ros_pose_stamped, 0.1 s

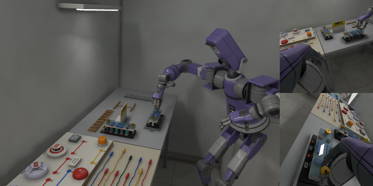R 410 -333 908, 0 2 -100, 82 58 1, 18, tips 16 31 124, 23 63 125, 6 64 125, -10 41 58. L 361 298 1062, -27 -33 -91, -76 64 0, 96, tips 15 12 123, 21 -106 124, 4 -106 125, -13 -107 122. Base. Camera 1234 985 1582, -42 -84 -35, -90 43 5
right_pose: {position: {x: 0.4101, y: -0.3330, z: 0.9076}, orientation: {x: -0.461, y: -0.888, z: -0.007, w: 0.004}}
right_gripper: {position: 0.0176}
right_thumb: {thumb_x: 0.0158, thumb_y: 0.0308, thumb_z: 0.1240}
right_index: {index_x: 0.0234, index_y: 0.0627, index_z: 0.1254}
right_middle: {middle_x: 0.0061, middle_y: 0.0641, middle_z: 0.1255}
right_ring: {ring_x: -0.0099, ring_y: 0.0413, ring_z: 0.0580}
left_pose: {position: {x: 0.3609, y: 0.2976, z: 1.0622}, orientation: {x: 0.411, y: -0.885, z: 0.093, w: 0.196}}
left_gripper: {position: 0.0960}
left_thumb: {thumb_x: 0.0150, thumb_y: 0.0120, thumb_z: 0.1231}
left_index: {index_x: 0.0211, index_y: -0.1057, index_z: 0.1242}
left_middle: {middle_x: 0.0040, middle_y: -0.1062, middle_z: 0.1253}
left_ring: {ring_x: -0.0125, ring_y: -0.1069, ring_z: 0.1215}
base: {forward: 0.0000, left: 0.0000, turn_left: 0.000}

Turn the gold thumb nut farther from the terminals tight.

right_pose: {position: {x: 0.4095, y: -0.3335, z: 0.9065}, orientation: {x: -0.604, y: -0.797, z: -0.004, w: -0.001}}
right_gripper: {position: 0.0027}
right_thumb: {thumb_x: 0.0147, thumb_y: 0.0387, thumb_z: 0.1210}
right_index: {index_x: 0.0230, index_y: 0.0590, index_z: 0.1244}
right_middle: {middle_x: 0.0061, middle_y: 0.0570, middle_z: 0.1229}
right_ring: {ring_x: -0.0099, ring_y: 0.0417, ring_z: 0.0571}
left_pose: {position: {x: 0.3609, y: 0.2974, z: 1.0625}, orientation: {x: 0.411, y: -0.886, z: 0.092, w: 0.196}}
base: {forward: 0.0000, left: -0.0001, turn_left: 0.000}
